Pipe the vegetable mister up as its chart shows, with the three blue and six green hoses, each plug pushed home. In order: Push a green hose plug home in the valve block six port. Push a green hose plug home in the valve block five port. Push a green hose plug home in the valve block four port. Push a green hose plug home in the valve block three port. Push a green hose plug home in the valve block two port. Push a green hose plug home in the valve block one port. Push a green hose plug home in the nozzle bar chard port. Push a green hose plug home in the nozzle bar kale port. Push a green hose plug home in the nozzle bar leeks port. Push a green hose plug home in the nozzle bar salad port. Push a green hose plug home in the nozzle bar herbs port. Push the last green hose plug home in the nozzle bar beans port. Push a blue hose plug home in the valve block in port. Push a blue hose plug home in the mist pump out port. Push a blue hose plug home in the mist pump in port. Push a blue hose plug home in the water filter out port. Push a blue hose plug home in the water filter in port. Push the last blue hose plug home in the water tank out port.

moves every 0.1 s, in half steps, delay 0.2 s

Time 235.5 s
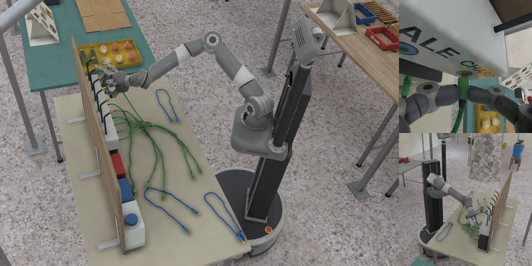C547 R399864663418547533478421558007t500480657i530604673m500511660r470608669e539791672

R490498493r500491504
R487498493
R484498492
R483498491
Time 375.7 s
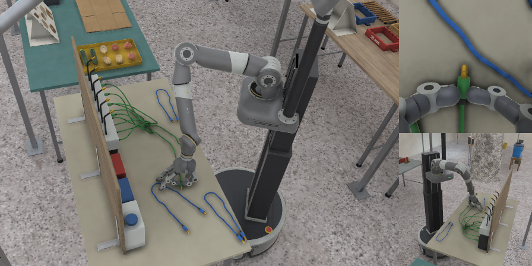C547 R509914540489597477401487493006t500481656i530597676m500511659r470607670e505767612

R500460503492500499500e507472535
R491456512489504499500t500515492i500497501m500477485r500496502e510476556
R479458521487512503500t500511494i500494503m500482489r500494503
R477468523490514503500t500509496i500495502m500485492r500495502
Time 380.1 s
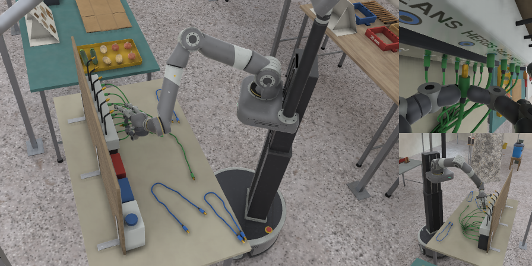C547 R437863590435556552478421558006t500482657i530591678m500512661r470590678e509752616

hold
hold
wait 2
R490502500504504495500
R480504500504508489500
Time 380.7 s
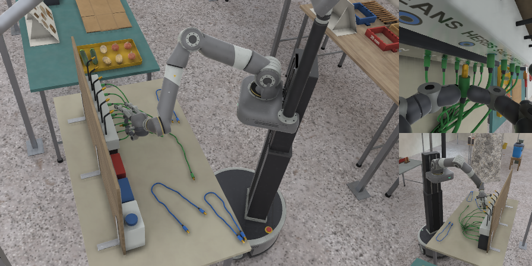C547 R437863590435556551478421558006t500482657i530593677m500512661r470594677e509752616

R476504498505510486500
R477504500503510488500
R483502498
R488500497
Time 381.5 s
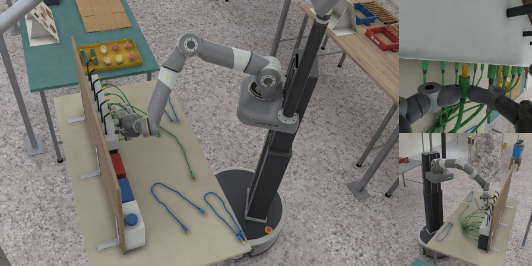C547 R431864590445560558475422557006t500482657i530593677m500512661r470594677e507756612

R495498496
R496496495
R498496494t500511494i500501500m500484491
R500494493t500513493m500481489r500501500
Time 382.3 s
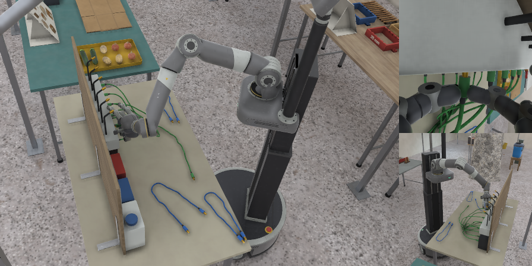C547 R430863588445560558475422557006t500482657i530594677m500511661r470595676e507756611

R490496493
R488496491
hold
R494496495
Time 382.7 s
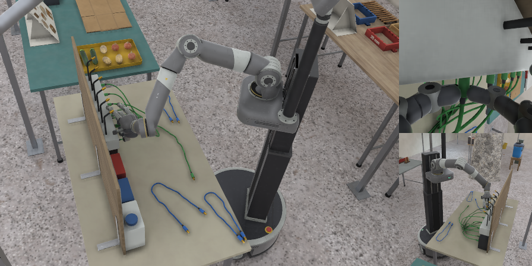C547 R429863588445560558475422557006t500482657i530594677m500511661r470595677e507757611

hold
hold
R496496495t500510494m500484491
R499496496t500500499m500499500
R500498497t500498500m500501500
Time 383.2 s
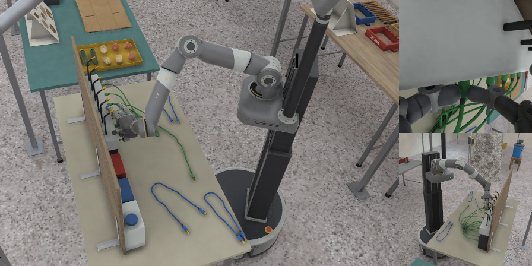C547 R428863588445560558475422557006t500482657i530594677m500511661r470595677e507757610

R499498498500498503500t500497500m500502500
R498500501497490510500t500496500m500503499e502496519
R498502504495480516500t500494500i500509496m500509499r500508496
R500504507490476520500t500496500i500517491m500507499r500517491
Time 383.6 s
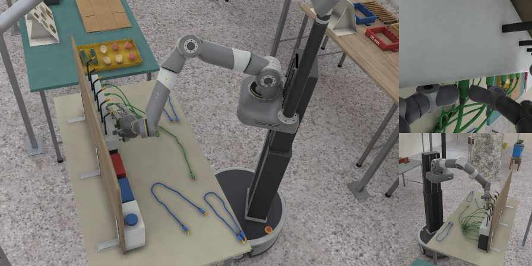C547 R428863587443559557475421557010t500480657i530594677m500513662r470595677e507757610

R501504504491474522500t500500501i500522486m500504499r500522486
R501504504491474522500i500519487r500518487
R500504503492476519500t500502500i500513490r500513490
R500502503494486512500i500508494r500508493
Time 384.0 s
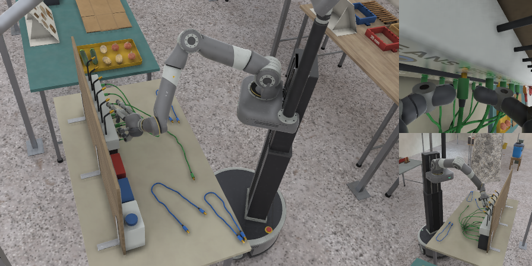C547 R428863588425552542477421557020t500476658i530613666m500520661r470613666e508754618

Rt500501500i500503497
Ri500503497r500502498
Rt500504500m500496500
Rt500505500m500495500
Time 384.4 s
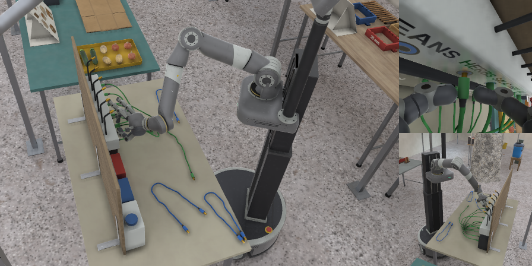C547 R427864588419547534478421558019t500478658i530623659m500520660r470623658e509754622

Rt500499500m500495500
Rt500498500m500495500
Rt500499500m500499500
Rt500508496i500497503m500490494r500497503
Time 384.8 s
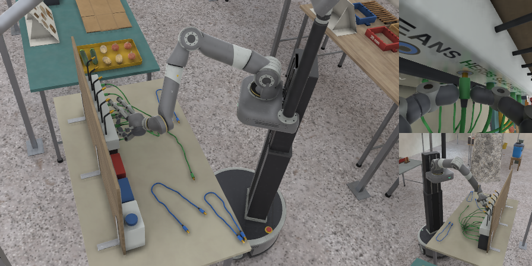C547 R428864588419547534478421558013t500479658i530624657m500515660r470624657e509754622

R500500500500498500500t500516491i500493506m500480486r500493506
Rt500520488i500493506m500473480r500493506
Ri500492506r500492506
Rt500518490i500492506m500472481r500492506
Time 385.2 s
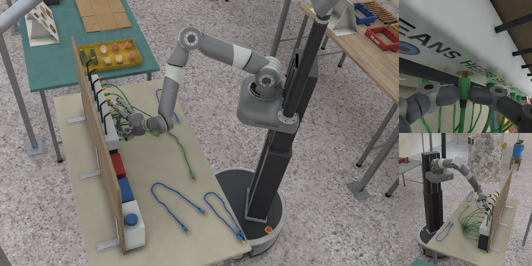C547 R427864588418547533478421557008t500482657i530620661m500513659r470620661e509754622

Ri500492506r500492506
Ri500492505r500492505
R500498500i500492505r500492505
R496498498i500492505r500492505
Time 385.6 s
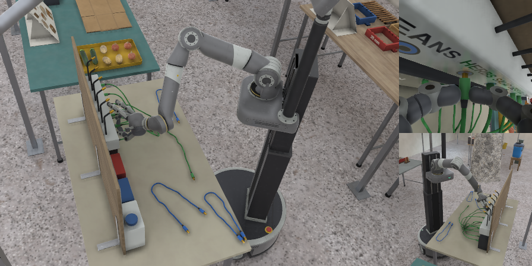C547 R427864588418547533478421557007t500482657i530611668m500513659r470611668e509754622

R492498496i500492504r500492505
R489498496e498506501
R485496494e498506501
R481496492i500495502r500499500e498506497
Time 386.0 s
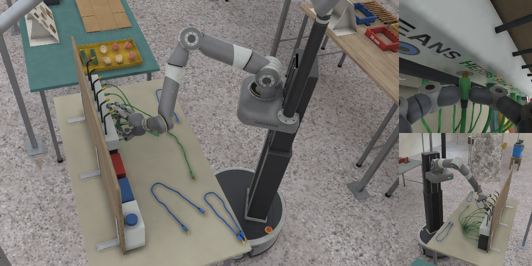C547 R427864588419548533477421557007t500482657i530601674m500513659r470601674e509754622

R478496491
R477496490
R474496489r500497501
hold
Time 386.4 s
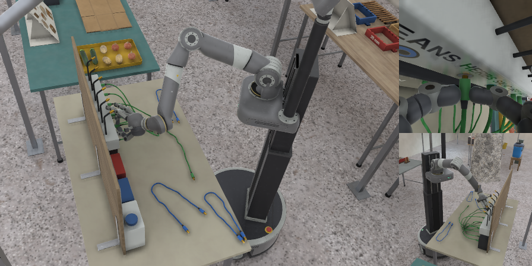C547 R427864588419548533477421557008t500483656i530596676m500513659r470599675e508755622

hold
Rr500498501
hold
hold
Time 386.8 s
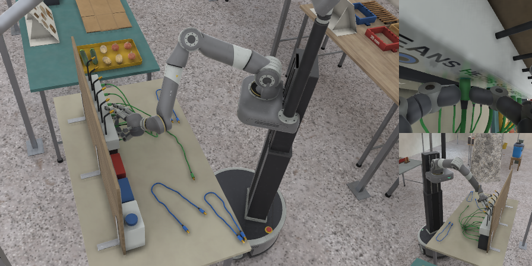C547 R426864587419548533477421557008t500483656i530595676m500514659r470596676e508755622

R485498494
R493498498
R503498500
R504498502
hold
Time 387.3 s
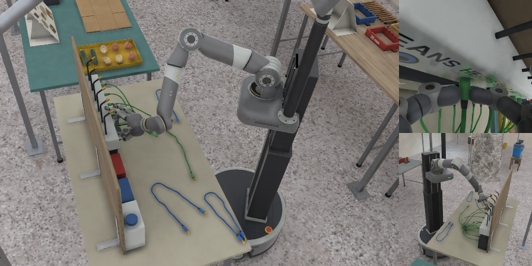C547 R426864587418547533477421557008t500483657i530595676m500513659r470595676e508755622

hold
Rt500509495m500484491
Rt500500499m500499500
R500498500t500498500m500501500
Rt500497500m500502500
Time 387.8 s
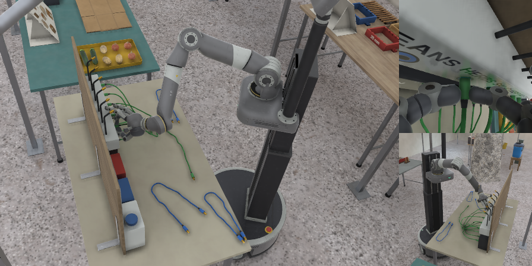C547 R426863587418547533478421557008t500482657i530595676m500513660r470595676e508755622

Rt500497500m500503500
Rt500493501i500508496m500509500r500508496
Rt500492501i500516491r500517491
Rt500495501i500517490r500519489
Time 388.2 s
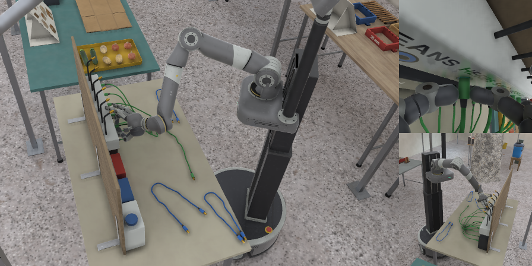C547 R426863587418547533478421557013t500479657i530595676m500516660r470595676e508755622

Rt500499500i500516490m500502500r500516489
Ri500512491r500512490
Ri500510492r500510492
Ri500508494
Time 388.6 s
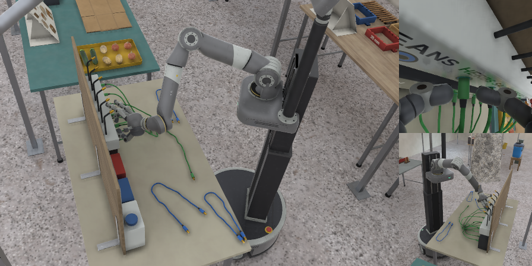C547 R426863587418547533478421557027t500473658i530613666m500524660r470614666e508755622

Ri500505497r500504497
hold
R503500500
R511498501i500500499
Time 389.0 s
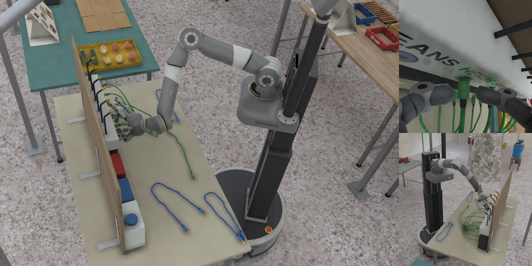C547 R426863587418547533478421557026t500474658i530625657m500524660r470624657e508755622

R524490499497500500500i500501499
R539478495493500498500e511474511
R553470484491500494500e517462515
R562466473487496493500e522452516
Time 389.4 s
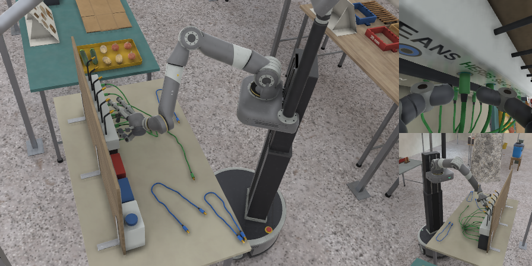C547 R429862587418548532477422558026t500474658i530624657m500524660r470625657e509753622

R568470458486490491500e523452517
R575482447486484488500e521460514
R578494440489478486500e517468512
R580498436491474484500e517474512
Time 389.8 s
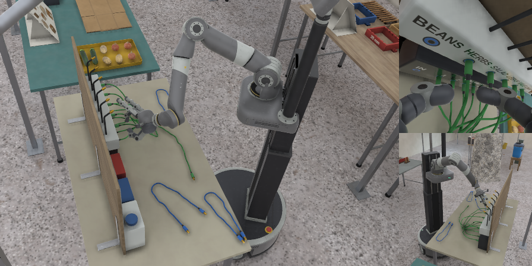C547 R442856581420554525471429564026t500474657i530625656m500524660r470625657e513743626

R579504439492472483500e515480513
R579512445492472483500e511488514
R574524456494472482500e505498524
R570538469494470482500
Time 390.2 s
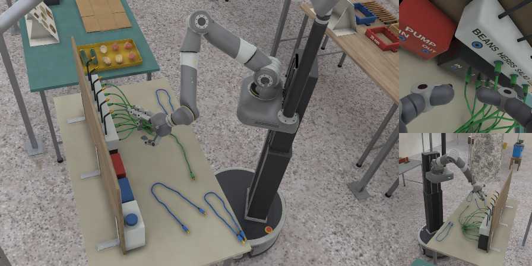C547 R462856566424565503450438561026t500474657i530625657m500524660r470625657e517737629

R567550479495468481500
R566556485497468480500
R568556483497470480500e496528531
R568556483500470480500e494530525
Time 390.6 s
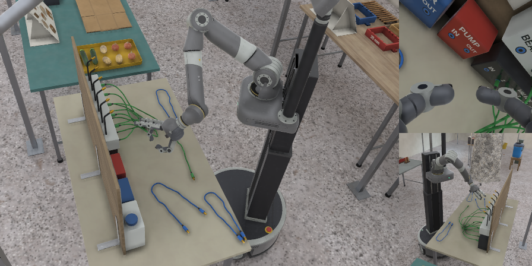C547 R475863560433574488432447551026t500474657i530625657m500524660r470625657e517739634

R566556485503468480500e492526516
R565556486503468480500
R565556486503468480500
R565554486505468481500
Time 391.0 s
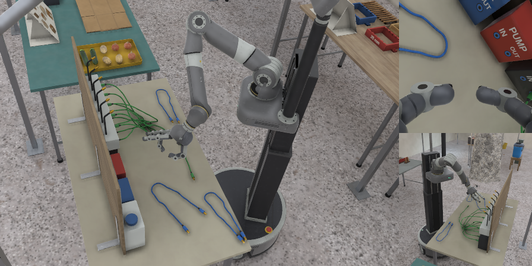C547 R490876556449582475415458533026t500474657i530625657m500524660r470625657e516745638

R561550494508468481500
R556544505508468481500
R552538518509468483500
R546532530511468484500
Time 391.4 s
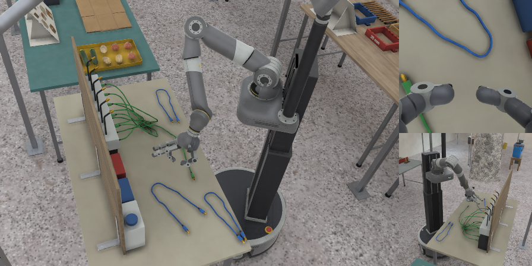C547 R505888553468589468405469509026t500474657i530625657m500524660r470625657e513749634

R542530536512470486500e500478464
R540528532512470486500e499478453
R533522527511474489500e500480450
R523516520510482493500e500486457
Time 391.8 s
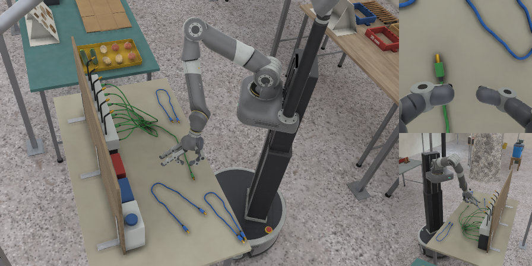C547 R516896559486594470403480483026t500474657i530625657m500524660r470625657e513746628

R513510513506490495500e500490467
Re500494480
R501500502
hold
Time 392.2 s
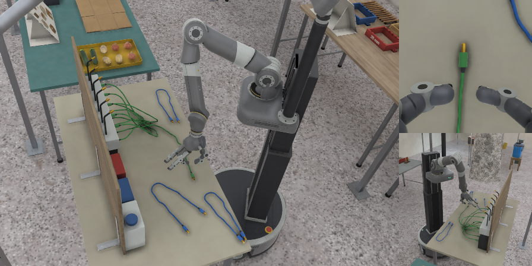C547 R522900563496597474406487468026t500474657i530625657m500524660r470625657e513743620

hold
R502510493
R505522484
R505534474
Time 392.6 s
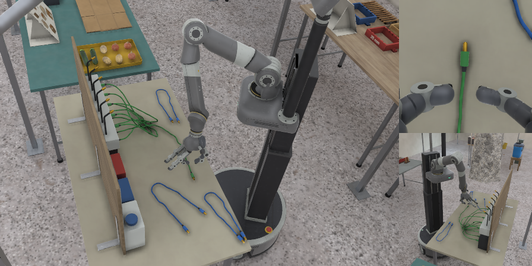C547 R522900563496597475406488468026t500474657i530625657m500524660r470625657e513743619

R504542469
R505542474
R501536482e486544491
R500528490e490536500
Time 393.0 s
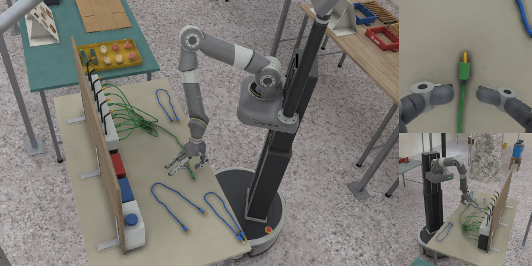C547 R523907558497597475406488468026t500474657i530625657m500524660r470625657e509751615

R499522496e492528503
R502516499e495520504
R500510500e497512502
Rt500504502m500495500e498510504
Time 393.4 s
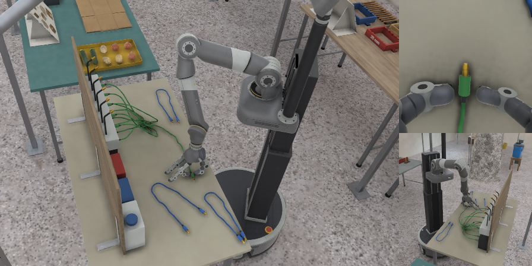C547 R523914555496597475406488468026t500474657i530625657m500524660r470625657e506759614

Rt500503502
Rm500495500
Rt500502502m500495500
Rm500495500
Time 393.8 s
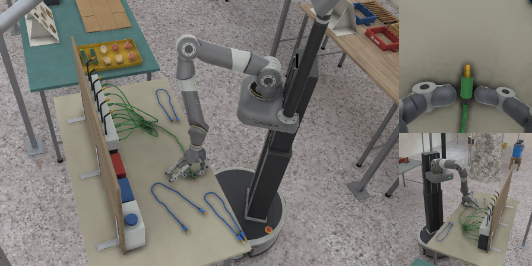C547 R524914556497597475406489468020t500477656i530625657m500520660r470625657e506760614

Rt500502502m500495500
Rt500502502m500495500
Rt500503502m500495500
Rt500501500i500499501m500495497
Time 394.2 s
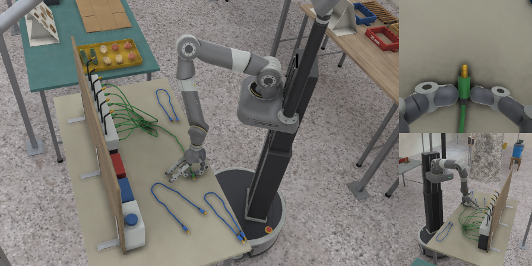C547 R524914556497597475406489468012t500479656i530625657m500515660r470625657e506760614

Rt500508496i500494505m500484489r500497503
Rt500514492i500493506m500474481r500493506
Rt500516491i500493506m500473480r500492507
Rt500517491i500492506m500472481r500492506
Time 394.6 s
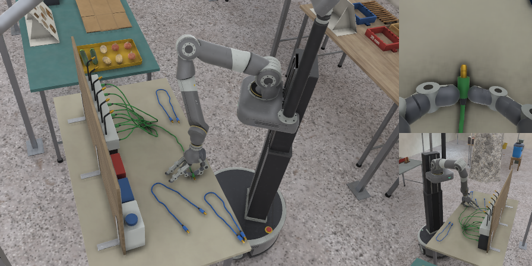C547 R524914555497597475406489468008t500481656i530623658m500512660r470624657e506760614

Ri500492506r500492506
Rt500517491i500492506r500492506
Ri500492505r500492505
Ri500492505
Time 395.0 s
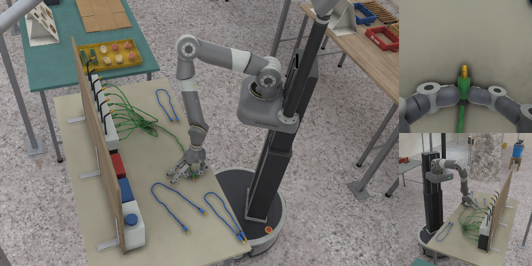C547 R524914555497597475406489468007t500481656i530614666m500511659r470614666e506760614

hold
Rt500518490i500493504r500493504
Rr500492505
hold
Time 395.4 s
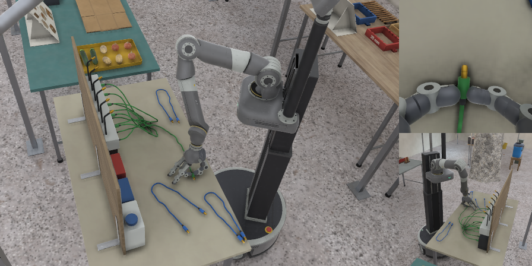C547 R523914555496597475406488468006t500481656i530605672m500511659r470609669e506760614

Ri500497501r500492505
R500500500
R500490500i500498501r500494503
R500474500498500497500i500497501
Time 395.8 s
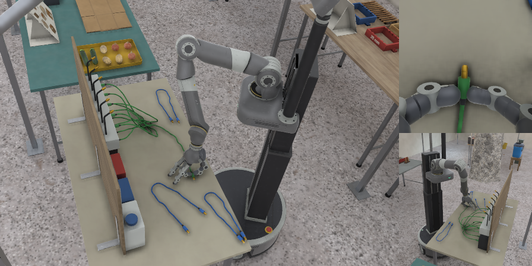C547 R523914555495597475406487468006t500482656i530599675m500511659r470607670e506760615

R500460500494502495500t500516491i500496501m500473482r500496502
R495456494490506497500t500513493i500495502m500478486r500493503
R487458483487514500500t500510495i500494503m500483490r500492504
R487470480488516501500t500508496i500496502m500486492
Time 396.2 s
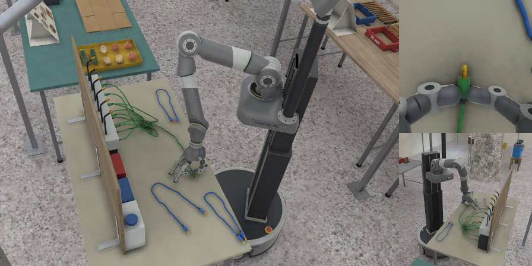C547 R523909555497596473406488469006t500482657i530595676m500511660r470601674e508755616

R493486490t500509495i500499500m500485491r500496501
Rt500511494i500503499m500482489r500499500
Rt500508495i500502499m500487492r500499500
Ri500502499r500501500
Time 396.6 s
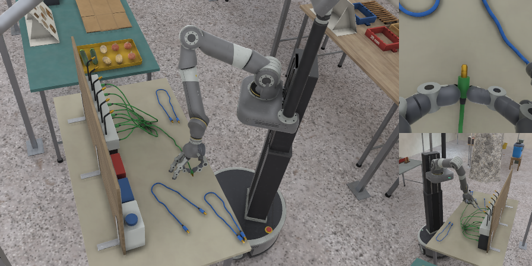C547 R521903552494594467403486478007t500481657i530590678m500511660r470593677e509753624

R496498491498508501500i500501499
R484492472495522504500r500501499e495530524
R475484464493532508500e495536529
R470478467493536510500t500510494i500501500m500484490r500501499
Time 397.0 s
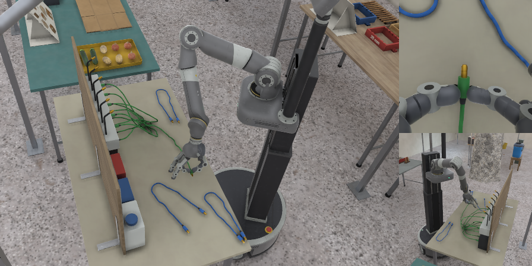C547 R520902551492594466403485480007t500481657i530593677m500511660r470593677e509754624

R467466477493536510500t500512493m500481488
R463450488494534509500t500514492i500501500m500478486r500501500
R457438500494534509500t500515491m500476484
R453430508496534511500t500517489m500473481e517462522
